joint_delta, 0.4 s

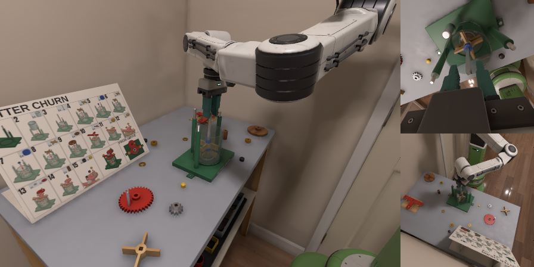R joints -81 75 94 117 -75 -94 -22, 671 132 209, -1 0 -100, -24 -97 0, 31. Torso joints 579. Base. Camera 359 724 472, 45 -76 -46, -84 -53 6

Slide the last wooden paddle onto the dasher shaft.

R423529470470464493611521 B500500500
